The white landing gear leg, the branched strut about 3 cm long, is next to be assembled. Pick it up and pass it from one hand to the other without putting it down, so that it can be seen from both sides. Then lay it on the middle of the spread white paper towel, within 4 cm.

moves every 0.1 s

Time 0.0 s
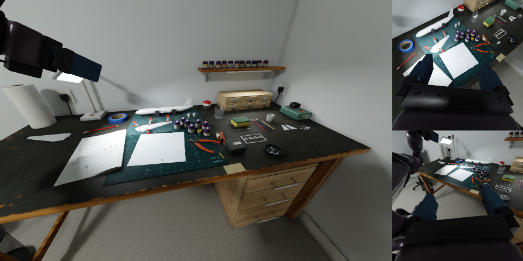C532 R579522262424507565564490576094e622588179 L434509334538550578586513450094e360552292

hold
R500501503
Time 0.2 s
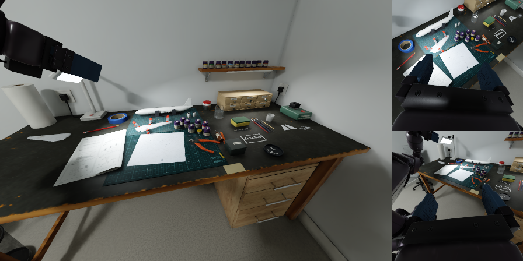C532 R579522262424507565564490576094e622588179 L434509334538550578586513450094e360552292

R500503507498500500476 L500500500
R501507515496499499500
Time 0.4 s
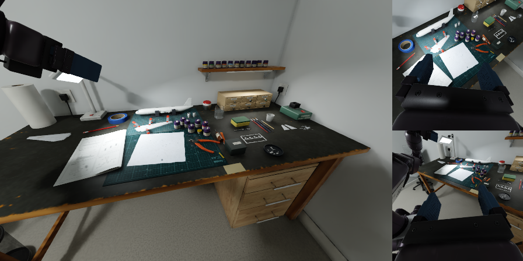C532 R579523264424508564564492576073e622587180 L434509334538550578586513450094e360552292

R501510524495499498500
R501515535493498497500
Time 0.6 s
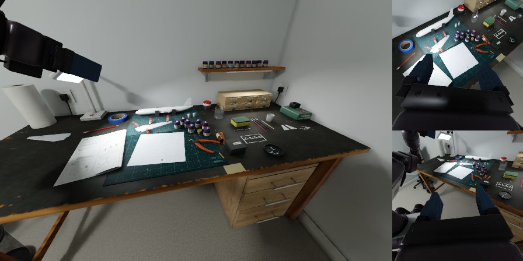C532 R579525269423512563563494577070e624586182 L434509334538550578586513450094e360552292

R501518543491498497500
R501520548490498497500
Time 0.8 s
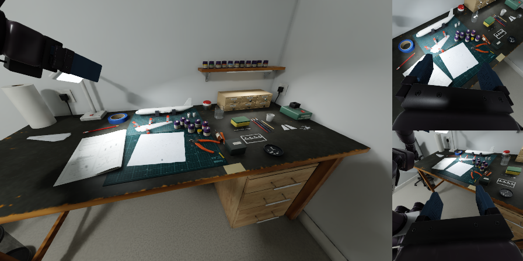C532 R579529279423518561561498579070e626583188 L434509334538550578586513450094e360552292

R501522550490498497500
R502522551489498496500
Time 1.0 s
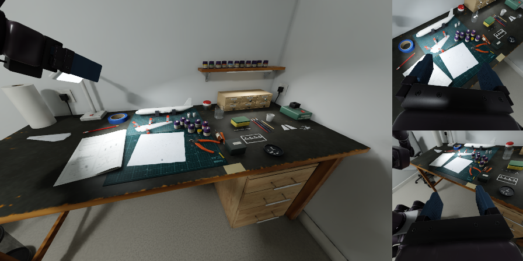C532 R580534289422524558560502580070e627580195 L434509334538550578586513450094e360552292

R502522551489500496500
R502522552490503495500
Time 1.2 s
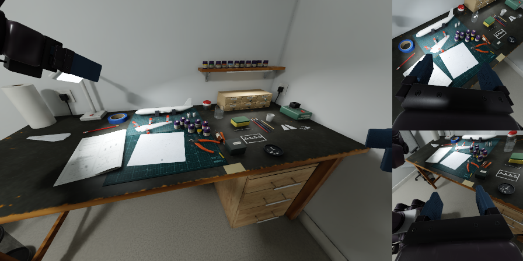C532 R580538299423530556560506580070e628577203 L434509334538550578586513450094e360552292

R502523552490506495500e497490538
R503522553490510494500e496489537
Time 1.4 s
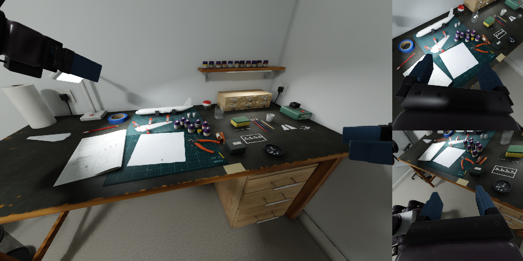C532 R581543310427537557564510576070e628574211 L434509334538550578586513450094e360552292

R504522553491513493500e495488535
R504522553491514492500e494487535
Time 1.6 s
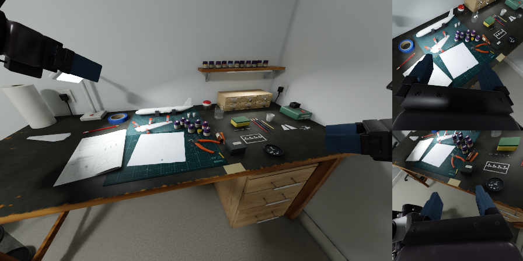C532 R581546318432542560569511571070e627572218 L434509334538550578586513450094e360552292

R504523553491515492500
R504523554491516492500
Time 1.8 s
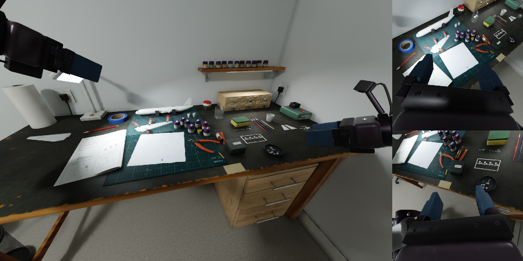C532 R582552332443552564578511561070e625570226 L434510334538550578586513450094e360552292

R504523554492516492500
R504522553492516492500
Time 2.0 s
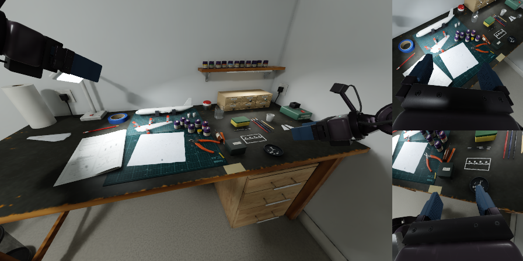C532 R583557343453558566585510552070e622567234 L434510334538550578586513450094e360552292

R504522552492516492500
R505522548492515492500
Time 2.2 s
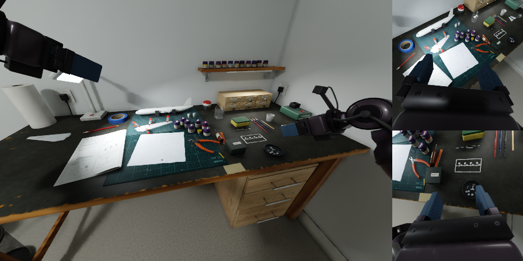C532 R584561353463564567591508542070e618564242 L434510334538550578586513450094e360552292

R504523544492514493500
R504524537493514493500
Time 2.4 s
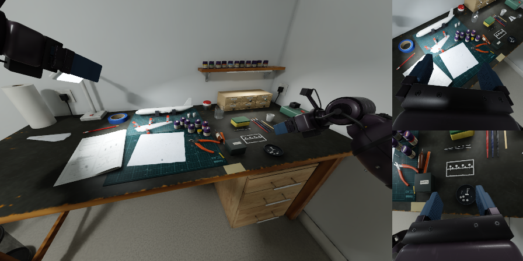C532 R585566362473570566594506533070e614562249 L434510334538550578586513450094e360552292

R502525532494512494500
R502523524495510495500
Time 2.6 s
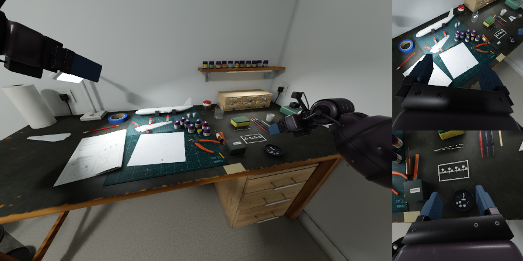C532 R586571368481573565597503525070e609560254 L434510334538550578586513450094e360552292

R502520518496508496500
R502515512497506497500
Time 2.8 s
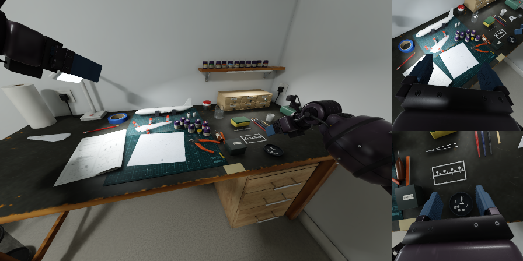C532 R586575371486576564598501520070e606560258 L434510334538550578586513450094e360552292

R500510507498504498500
R500506504
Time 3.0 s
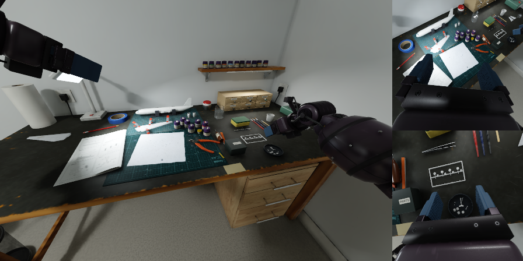C532 R586577372488577563598500518070e604560259 L434510334538550578586513450094e360552292

hold
hold
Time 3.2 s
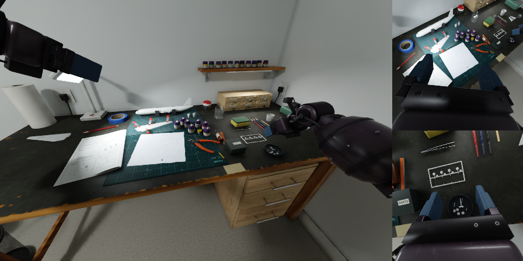C532 R586577372489577563598500518070e604560260 L434510334538550578586513450094e360552292

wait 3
R500502499500500500460
R500505497500501500460
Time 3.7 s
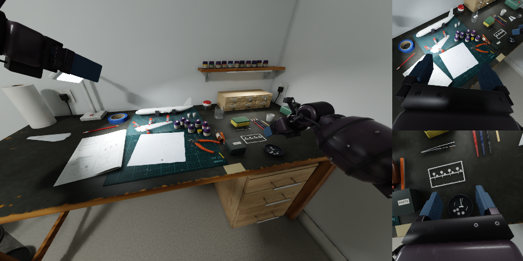C532 R586577372489577563598500518070e604560260 L434510334538550578586513450094e360552292

R501509495500501500460
R501513494500501500461
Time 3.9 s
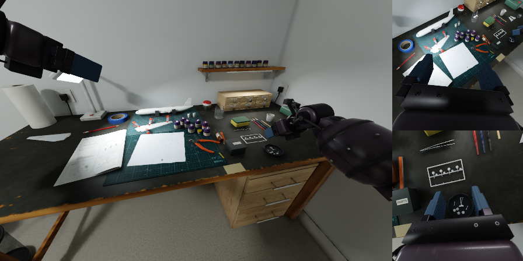C532 R586579371489577563599500517049e605561259 L434510334538550578586513450094e360552292

R501515494
R500515493
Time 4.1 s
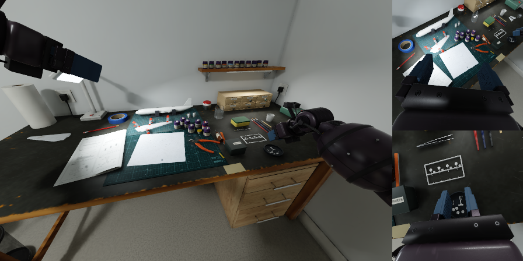C532 R586582370489577563599500516030e605563257 L434510334538550578586513450094e360552292

R500515493
R500515493500501500500
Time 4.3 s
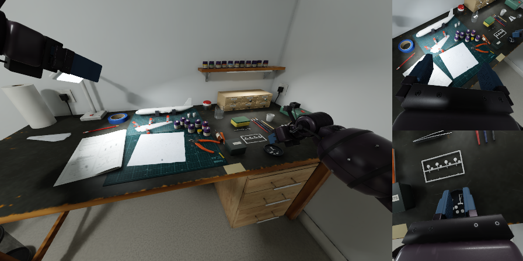C532 R586585369489577563599500516024e606565256 L434510334538550578586513450094e360552292

R501514494
R501513495
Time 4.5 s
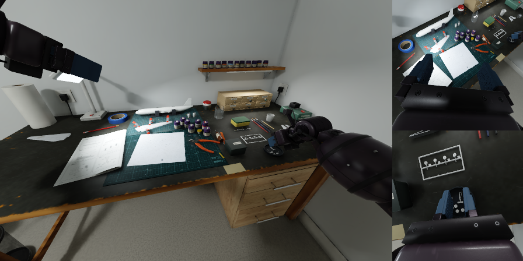C532 R587588367490577563599500515024e606567254 L434510334538550578586513450094e360552292

R501511498
R499510499
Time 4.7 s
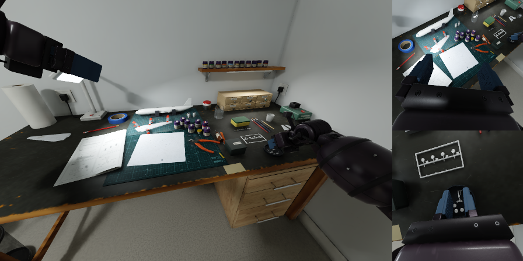C532 R587590367490577564599500515024e606568253 L434510334538550578586513450094e360552292

R500508500
R500506500
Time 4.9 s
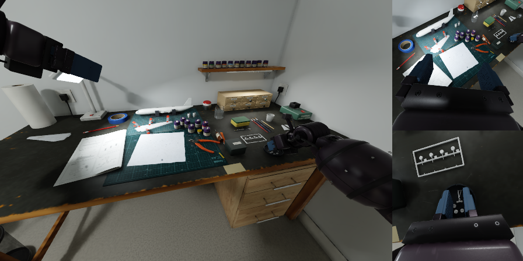C532 R587592367490577563599500515024e606568253 L434510334538550578586513450094e360552292

hold
hold
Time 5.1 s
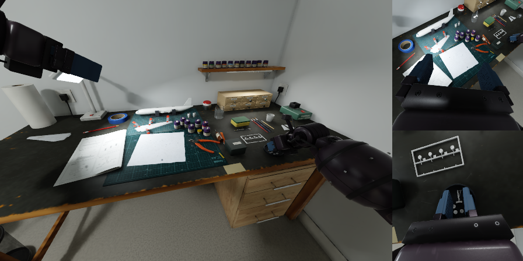C532 R587593367490577564599500515024e606569253 L434510334538550578586513450094e360552292

hold
R500501500500500500496
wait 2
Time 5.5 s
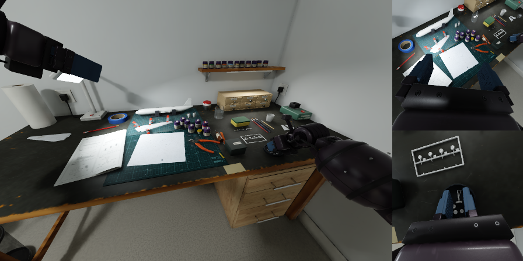C532 R587593367490577564599500515022e606569253 L434510334538550578586513450094e360552292

R500501500500500500496
R500501500500500500496
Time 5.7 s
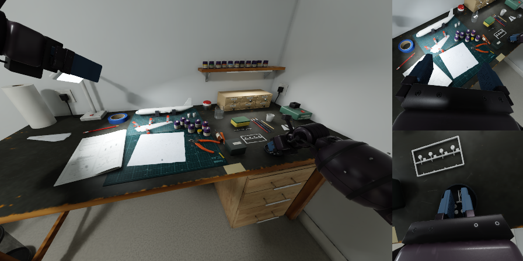C532 R587593367490576564599500515018e606569253 L434510334538550578586513450094e360552292

R500501500500500500496
R501501500500500500496
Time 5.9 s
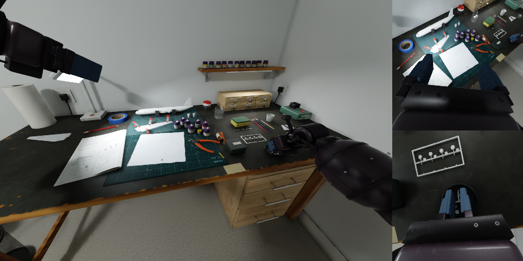C532 R587593367490576564599500515014e606569253 L434510334538550578586513450094e360552292

R501501500500500500496
hold
R500501500500500500497
R500501500500500500497
R500501500500500500497
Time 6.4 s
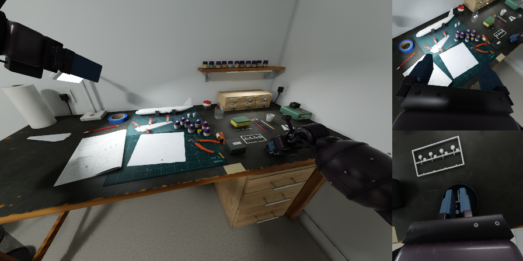C532 R587593367490576564599500515013e606569253 L434510334538550578586513450094e360552292

R500501500499500500497
R500501500499500500497
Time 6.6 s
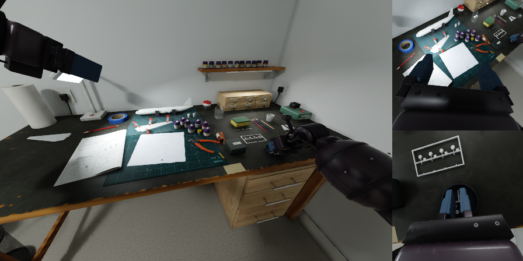C532 R587593367490577563599500515013e606569253 L434510334538550578586513450094e360552292

R500501501500500500497
R500499501500500500497 L501500500
R500497500500500500497 L502501501499500498500
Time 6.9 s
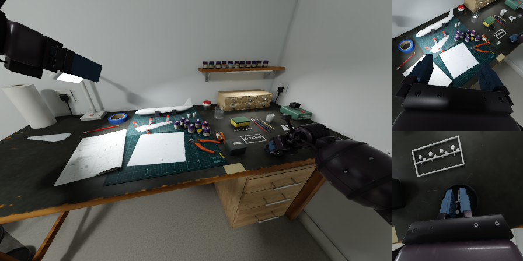C532 R587593367490577563599500515013e606569253 L434510334538550578586513450094e360552292

R500492500500500500497 L505503502497500496500
R501486500500501500497 L508504503495500494500
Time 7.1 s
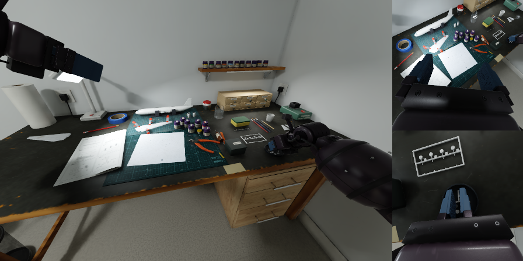C532 R587592367490577563599500515013e606568253 L435510335539551577586510450094e360552292

R499481500500501501497 L512505504493500492500
R495478499499500502497 L515507505491499490500
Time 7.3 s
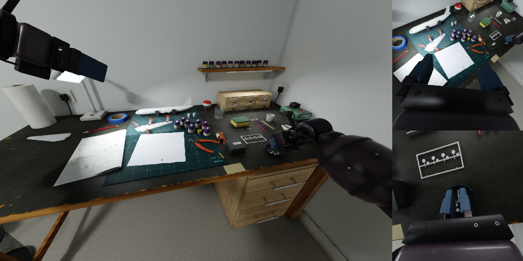C532 R587588367490577563599501515013e607567254 L438511335542552575586503450094e361552293

R490477497497500505497 L518508505489499488500
R485476496495501508497 L519509506489500487500
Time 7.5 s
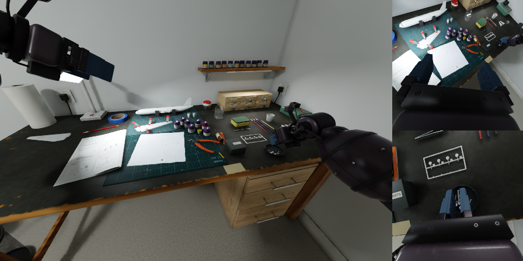C532 R585583366488577562599504515013e607565254 L441513337545554571587492451094e361551294

R480479494494502512497 L520509506489500486500
R475480493493503515497 L520509507488500486500
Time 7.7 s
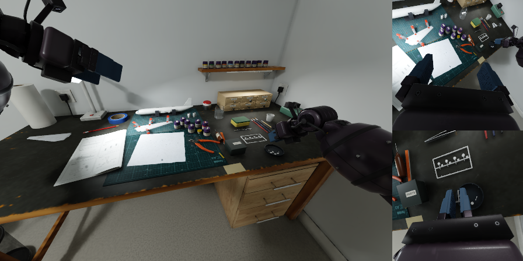C532 R581578365482579559598512513013e607563256 L445515338551554567585480452094e362551295

R473482492492503517497 L520508506488500487500
R471481492491503517497 L520508506489500487500
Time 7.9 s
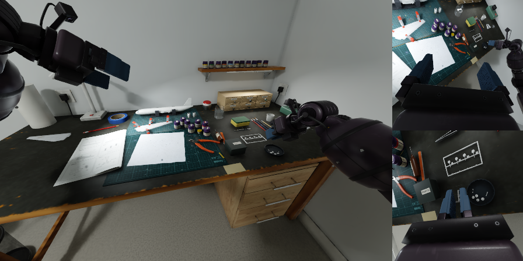C532 R575575363474579555597524510013e605563257 L449516339556555562583468454094e363551297

R470482492491503517497 L520508506489499486500
R470481492491503517497 L520508507488499486500
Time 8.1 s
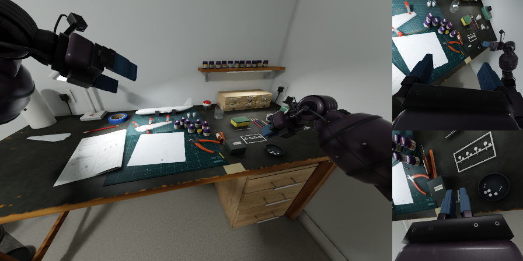C532 R569571362466579551593536506013e604562259 L454518341561554559579456458094e364552298

R471481491491503517497 L520508506488499486500
R471480492491503517497 L520508506489499486500
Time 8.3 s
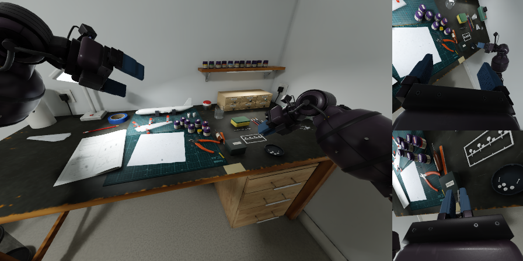C532 R563567360458577547588548501013e602562260 L458520342566552554575445463094e364552299

R471481492492503517497 L519508507489499486500
R471481493492503518497e487507507 L520508508489499487500e502500504
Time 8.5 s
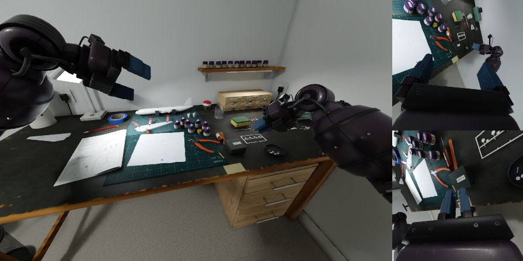C532 R557563358449575543582558496013e600563261 L462521344570550551569435468094e365553300

R471481493493504518506 L520507508488498487500
R469480495494505517500 L520507508488497487500
